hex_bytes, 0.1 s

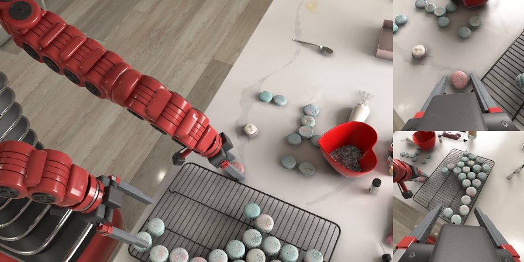R -131 832 461, 59 81 7, -5 13 -99, 80. L 69 973 691, 47 87 16, 33 0 -94, 55. Camera 988, -2 77 64, 100 3 0

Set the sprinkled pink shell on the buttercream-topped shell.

80080180080080080000080080180080880180359B
